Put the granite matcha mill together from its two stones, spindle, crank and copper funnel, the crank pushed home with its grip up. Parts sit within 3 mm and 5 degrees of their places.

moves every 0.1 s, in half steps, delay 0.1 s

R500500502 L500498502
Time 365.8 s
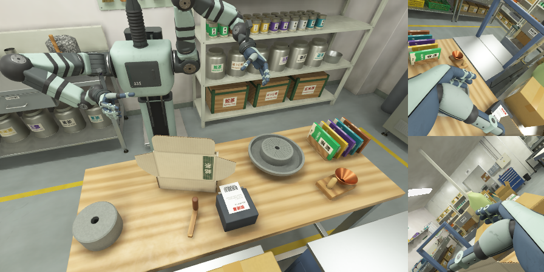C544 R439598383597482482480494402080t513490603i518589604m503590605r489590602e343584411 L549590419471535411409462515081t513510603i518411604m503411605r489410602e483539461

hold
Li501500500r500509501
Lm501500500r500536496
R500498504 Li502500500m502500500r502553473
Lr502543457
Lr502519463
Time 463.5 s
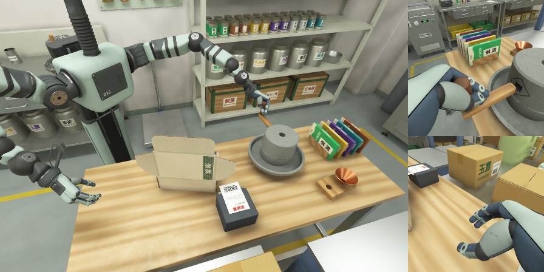C544 R414654337550576542555509417038t513514604i520565606m506565606r491534555e338561359 L575653445510572431403492478000t513461603i521461605m505462605r492463547e490595512

Li496508496
Lm497515489
L498498500502500502500
L501498494504502502500i496506497
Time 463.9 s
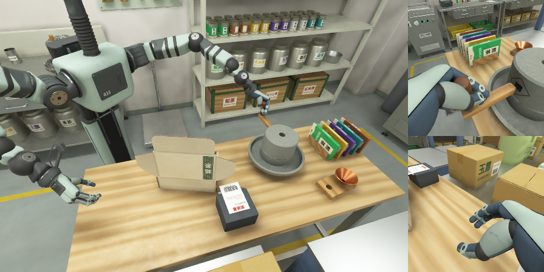C544 R414654337550576542555509417038t513514604i520565606m506565606r491534555e338561359 L575653445510572432403492478000t513461603i521462604m505462605r492463547e490595512

L501498490504502502500
L501498490504502502500
L501498492504500502500i496508497
L501498492504500500500
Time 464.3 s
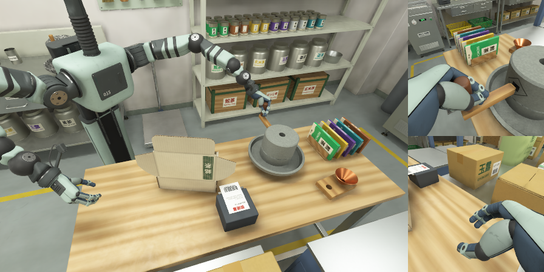C544 R414654337550576542555509417038t513514604i520565606m506565606r491534555e338561359 L575653443507574434403490479000t513461603i520461604m505462605r492463547e490595508

L499498490i496509496m497516488
L501498492i496511495
L501498490
L501498490i497512494
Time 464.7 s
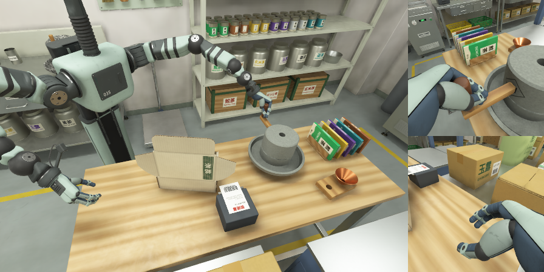C544 R414654337550576542555509417038t513514604i520565606m506565606r491534555e338561359 L576653441507575435403491479000t513461603i519459605m505462605r492463547e491595505

L501498492
L499498492
L499498492i497508497
L501498492i497507497
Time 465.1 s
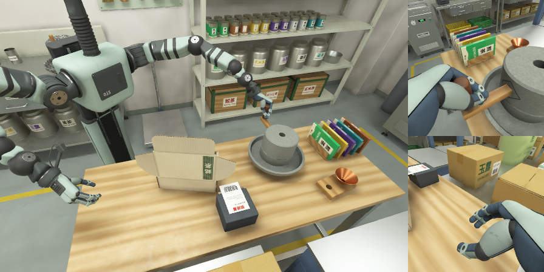C544 R414654337550576542555509417038t513514604i520565606m506565606r491534555e338561359 L576653439507575435403491479000t513461603i520462604m505462605r492463547e491595502

L501498492
L501498490i497511495m497516487
L501498492
L501498492i498513494
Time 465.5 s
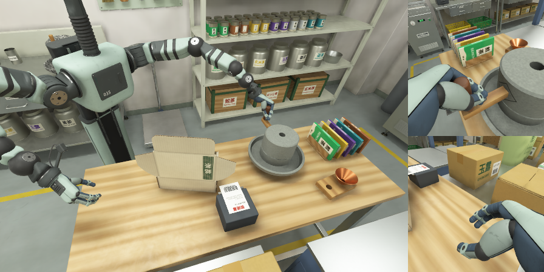C544 R414654337550576542555509417038t513514604i520565606m506565606r491534555e338561359 L577653436507575435403491479000t512461603i517458606m505463605r492463547e491596500

L501498492i499517492
L501498492t500484493
L499498492i498513494
L501498492i498508497m497517487
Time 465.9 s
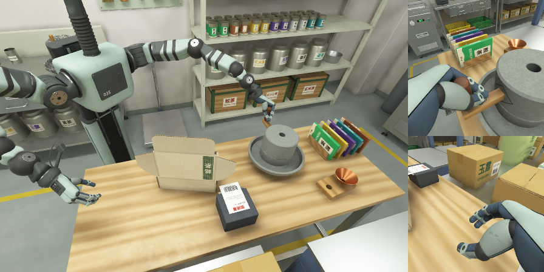C544 R414654337550576542555509417038t513514604i520565606m506565606r491534555e338561359 L578653434507575435403491479000t512461604i519461604m505463605r492463547e491597497

L501498490i498507497
L499498490t500482492m497518486
L499500488t500479489i495508496m496519484
Lt501476487i495509496m496520483
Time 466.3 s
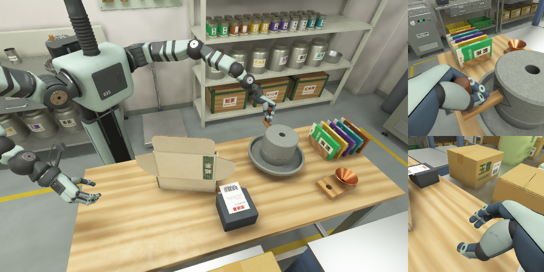C544 R414654337550576542555509417038t513514604i520565606m506565606r491534555e338561359 L578652433507575435403491478000t513461604i521461604m505463605r491463546e491597494

L496500500t501474486i495511494m496521482
Li496517491
hold
Li496510495m496521481
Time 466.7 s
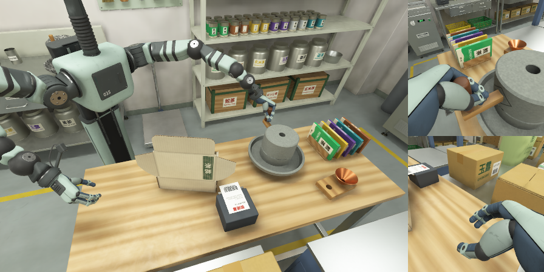C544 R414654337550576542555509417038t513514604i520565606m506565606r491534555e338561359 L578653434507575435403491478000t513461604i520462604m505463605r491463546e491597495

Li496508496
hold
Lt500484493i497505498m498514490
L496500500t500497499i498501499m500503498
Lt500501500i499500500m500499500
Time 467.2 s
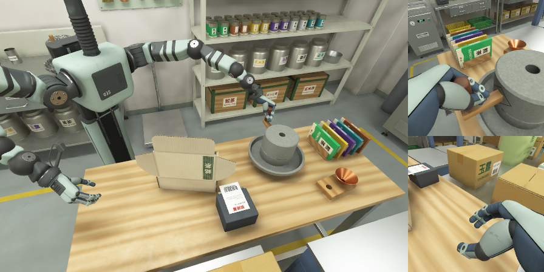C544 R414654337550576542555509417038t513514604i520565606m506565606r491534555e338561359 L578653433507575435403491479000t513461604i522461605m505463605r491463546e491597495

Li499501499
Lt499501500i500499500m500499500
Lt499501500i499500499m500498500
Lt499505500i500497499m500495500
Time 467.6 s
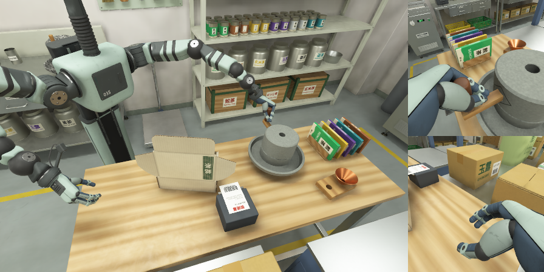C544 R414654337550576542555509417038t513514604i520565606m506565606r491534555e338561359 L578653433507575435403491479000t514463604i521459605m505462605r491463546e491597495

L498498502t499511500i499490498m500487501r500501504
Lt499517500i499485498r500503505
L498498502t499518501i500487500m500487500r500502506
L496498503t500513501i499488502m500487500r500503507
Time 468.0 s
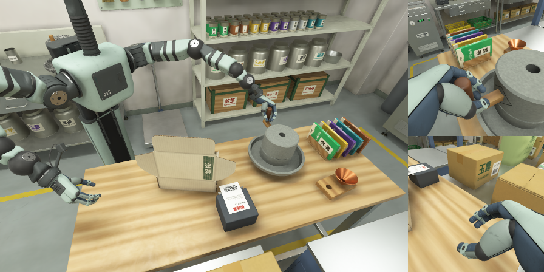C544 R414654337550576542555509417038t513514604i520565606m506565606r491534555e338561359 L578653434507575435403491479013t513475604i520448603m505450605r492465550e491597496

L496500503t500508501i499492502m500488500r500502507
L498500504t500503501r500500507
L498500504m500497500r500498505
L498498504i500499500r500498504
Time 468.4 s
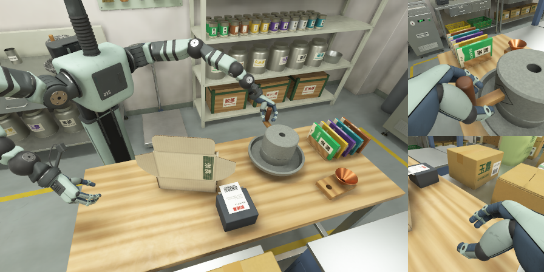C544 R414654337550576542555509417038t513514604i520565606m506565606r491534555e338561359 L578653435507575435403491479034t512485605i520438606m505438605r492467557e491597497

Lr500499502
Lr500499501
hold
Lr500499500
R504492500e512494501 L497494508
R521474496500504498500e535476508 L495484522
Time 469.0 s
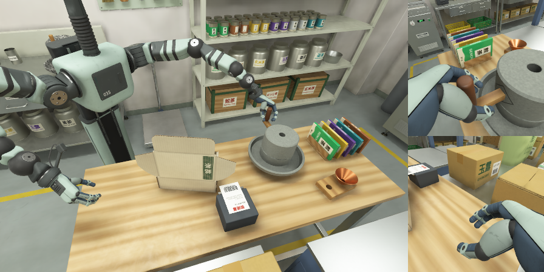C544 R414654337550576542555509417038t513514604i520565606m506565606r491534555e338561359 L578653435507575435403491479034t512484605i520438606m505437605r492465559e491597497

R537454494498508496500e560460519 L496470536r500501497
R549438494499510494500e579450532 L494460548r500501496
R557428493499512492500e591450543 L490452551500500502500
R563426492499512492500e595454552 L485440544500498504500
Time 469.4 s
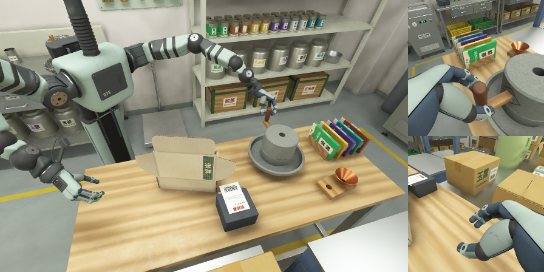C544 R421645335554575539551507414038t513514604i520565606m506565606r491534555e349553364 L577647441507575435403491479034t512484605i520438606m505437605r492466557e490592504

R564424488499514492500e596462560 L475434527499498508500
R564424488501514492500e574470557 L460440499498498514500
R564424488499512490500e545480548 L451452474500496516500
R562424485499512490500 L449466456500496516500
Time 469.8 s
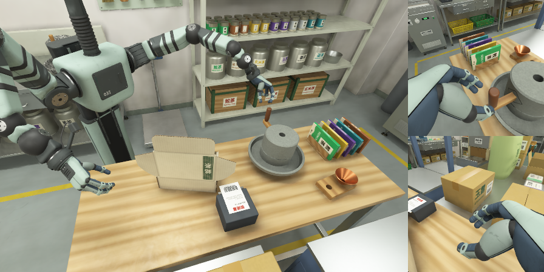C544 R436628332562572533543504410038t513514604i520565606m506565606r491534555e368544376 L572634447504575434404484477034t512484605i520438606m505437605r492466556e487584511

R558426485499514492500 L452478448498496514500
R556430487499512492500 L462484451499496512500
R552438490499510494500 L467488456501498510500
R543446491501510494500 L473486460499500506500
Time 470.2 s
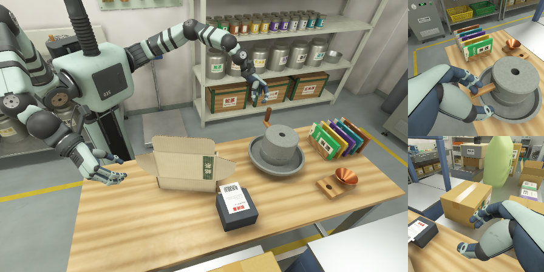C544 R450612329569567527535501406038t513514604i520565606m506565606r491534555e373541385 L562629436498574433407474474034t512484605i520438606m505437605r492466555e486579506

R537454492501508494500 L476488465500500504500
R529460495498506496500 L480490469500498504500
R519472496498506498500 L485492476
R508486499 L491494489
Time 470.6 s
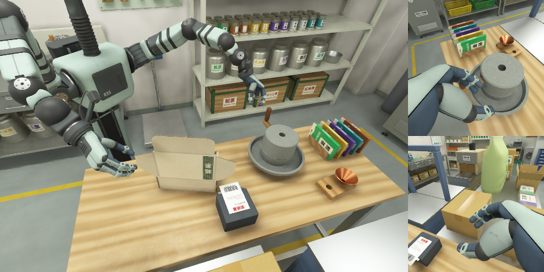C544 R459602327573565522529500404038t513514604i520565606m506565606r491534555e377540389 L557627428495574433408470474034t512484605i520438606m505437605r492466555e485577500

hold
hold
hold
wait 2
R496500500 L498498504
